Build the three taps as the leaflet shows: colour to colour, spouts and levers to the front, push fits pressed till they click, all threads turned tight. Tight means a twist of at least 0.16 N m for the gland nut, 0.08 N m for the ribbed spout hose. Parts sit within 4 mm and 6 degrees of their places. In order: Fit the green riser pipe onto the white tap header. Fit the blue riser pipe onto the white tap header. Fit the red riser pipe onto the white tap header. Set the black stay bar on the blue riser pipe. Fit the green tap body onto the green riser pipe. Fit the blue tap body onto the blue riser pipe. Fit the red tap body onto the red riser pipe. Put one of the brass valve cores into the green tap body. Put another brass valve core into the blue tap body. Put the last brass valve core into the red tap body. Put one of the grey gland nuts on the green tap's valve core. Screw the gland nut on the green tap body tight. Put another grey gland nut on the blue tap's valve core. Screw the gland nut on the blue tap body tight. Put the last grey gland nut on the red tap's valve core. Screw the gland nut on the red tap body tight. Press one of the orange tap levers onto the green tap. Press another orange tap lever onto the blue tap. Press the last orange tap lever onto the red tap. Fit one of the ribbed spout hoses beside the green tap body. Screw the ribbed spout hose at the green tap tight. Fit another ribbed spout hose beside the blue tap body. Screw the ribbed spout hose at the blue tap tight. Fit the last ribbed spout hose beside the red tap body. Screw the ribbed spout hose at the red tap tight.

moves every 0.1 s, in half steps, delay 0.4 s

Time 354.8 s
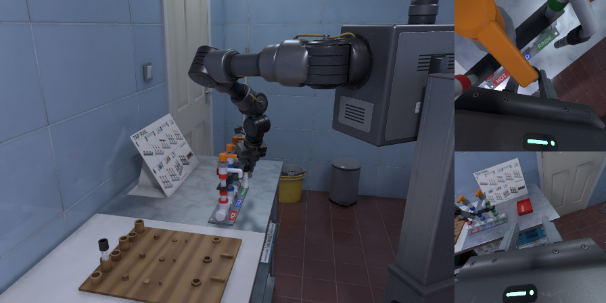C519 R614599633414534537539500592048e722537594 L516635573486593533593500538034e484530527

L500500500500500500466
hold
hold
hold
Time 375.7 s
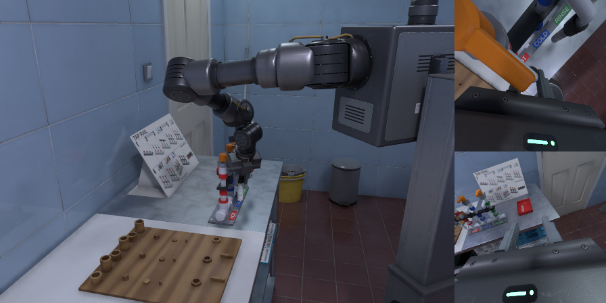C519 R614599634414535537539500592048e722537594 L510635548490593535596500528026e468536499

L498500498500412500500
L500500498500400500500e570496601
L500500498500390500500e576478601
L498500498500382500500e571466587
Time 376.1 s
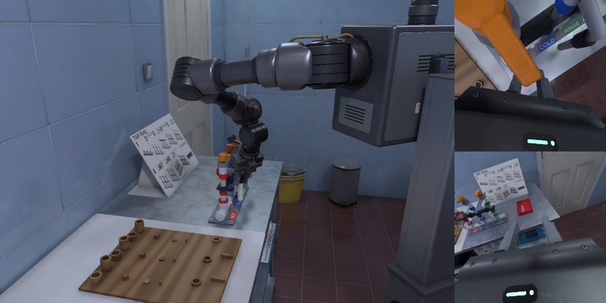C519 R614599634414535537539500592048e722537594 L510635547480593530582500557026e472536507

L498498498500378500500e558468564
L501498496500378500500e540476541
L500498498500382500500e524482524
L500498498500398500500
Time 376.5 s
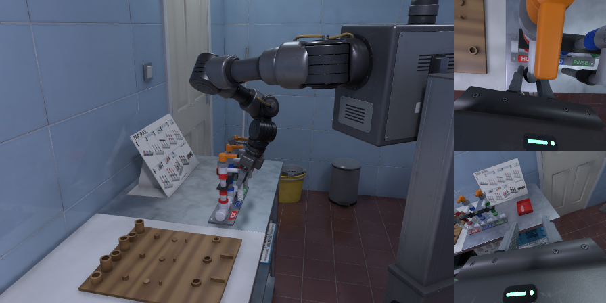C519 R614599634414534537539500592048e722537594 L510635547465593510528500596026e485535526

L500498498500424500500
L500500498500456500500
hold
hold
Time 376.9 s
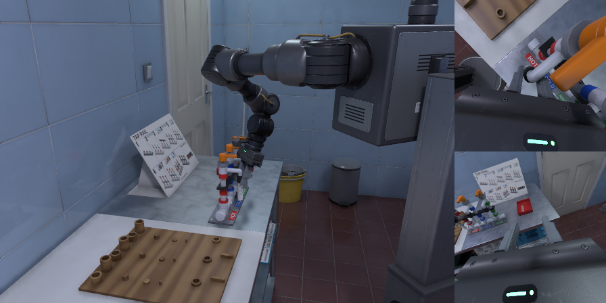C519 R614599634414535537539500592048e722537594 L510635547469593482450500586026e493530536

hold
hold
L500500500500500500510
L500500500500500500508
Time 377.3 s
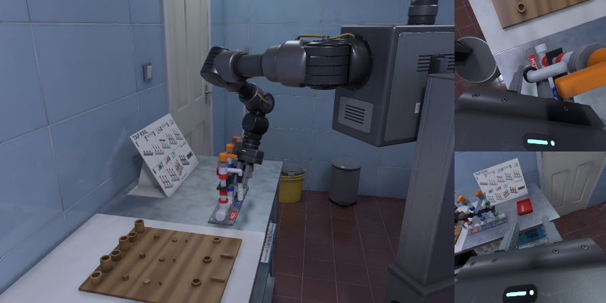C519 R614599634414535537539500592048e722537594 L510635547475593474428500570026e493531535

hold
hold
L500500500500514500500
L500500500500538500500
L500498500500568500500
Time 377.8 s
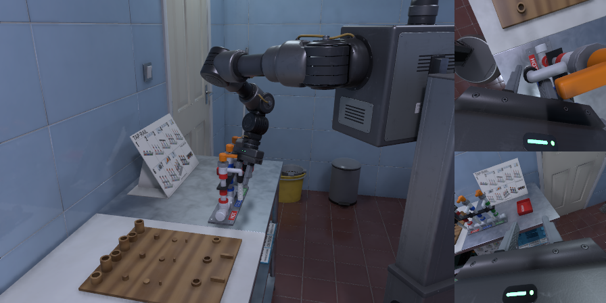C519 R614599634414535537539500592048e722537594 L510635547475593474428500570034e493531535

L500498500500598500500e505486505
L500498500500614500500
L500500500500620500500
L498500500500618500500e459506460
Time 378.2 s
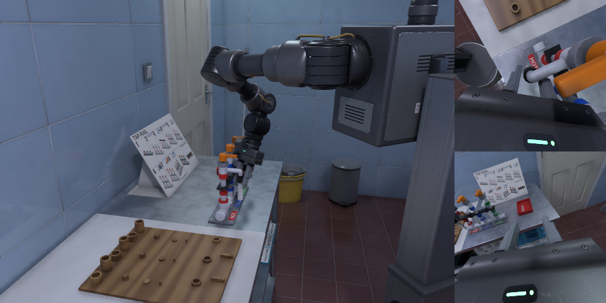C519 R614599634414535537539500592048e722537594 L510635547472593477436500577034e493531535

L498500500500616500500e433522430
L498502500500610500500
L498500500500600500500
L500500500502594500500
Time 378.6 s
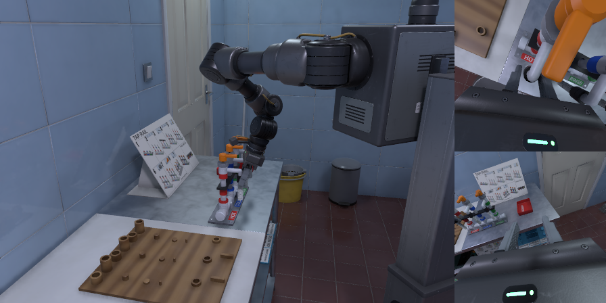C519 R614599634414534537539500592048e722537594 L510635547464593504512500599034e492529535

L502500500500584498500e430522378
L502500500500576498500
L500498502500554498500
L500498502502528498500
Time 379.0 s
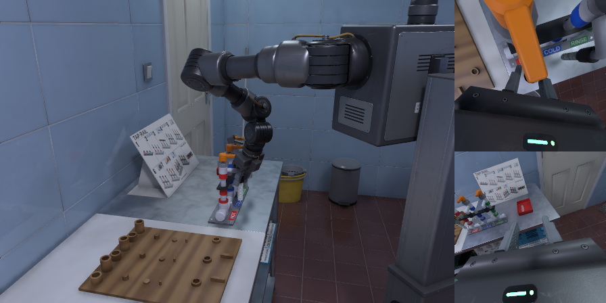C519 R614599634414535537539500592048e722537594 L509635547475593526574501567034e480532520

hold
hold
L502500500500500500500
L500500498500500500466
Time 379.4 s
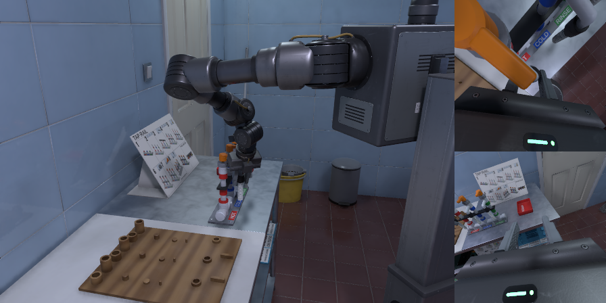C519 R614599633414535537539500592048e722537594 L510635547489593534595500530034e469534501

hold
hold
hold
L498502500500494500500
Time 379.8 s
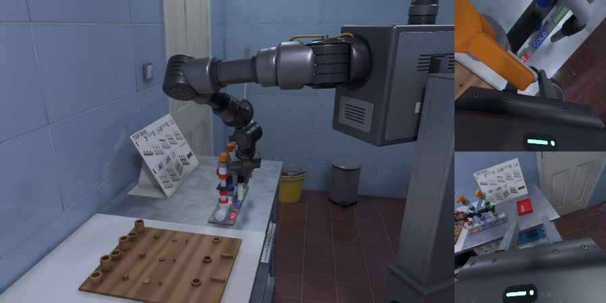C519 R614599634414534537539500592048e722537594 L510635548491593535596500527034e468534499

L498502500500476500500
L498502500500454500500e524510548
L498502500498432500500
L498502500498418500500
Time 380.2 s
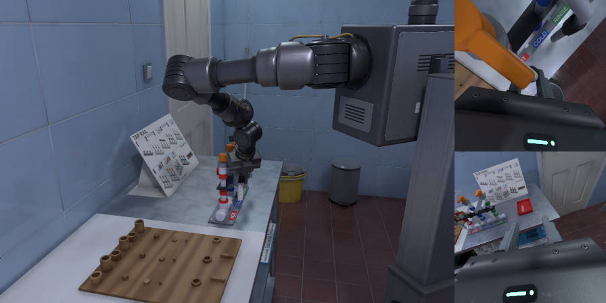C519 R614599634414534537539500592048e722537594 L510635547491593535596500527025e468535499

L498502500498408500500
L498502498498398500500e571500599
L498502498498394500500e574482594
L498502498500390500500e565472580
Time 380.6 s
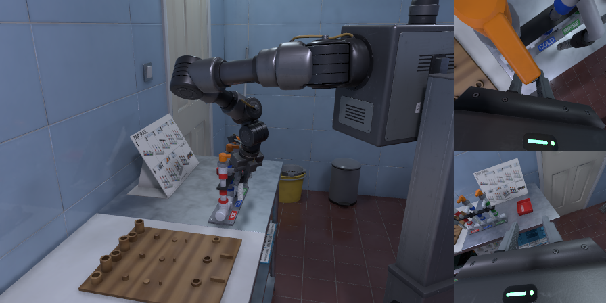C519 R614599633414534537539500592048e722537594 L510635547480593530582500557025e472536507

L498502498500390500500e554470561
L498502498500388500500e537480539
L498500498500396500500
L498500498500410500500e512496511
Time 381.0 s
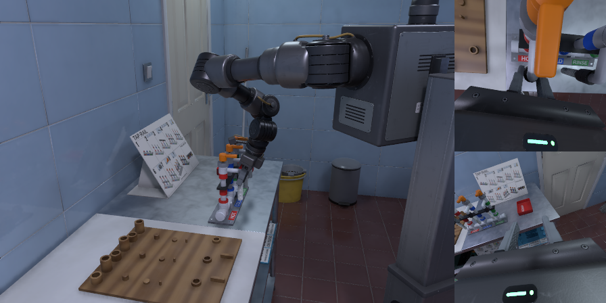C519 R614599634414534537539500592048e722537594 L510635547465593510528500596025e485535526

L500502498500430500500e508492508
L500502498500448500500
L500502498500460500500
L500500498500470498500
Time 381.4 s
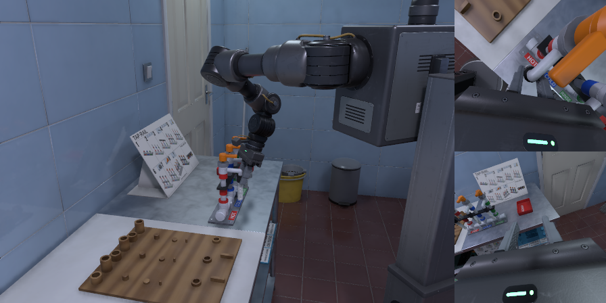C519 R614599634414534537539500592048e722537594 L510635547467593485458500591025e493531535

L500500498500480498500
L500502498500490500500
L500500498500500500500
hold
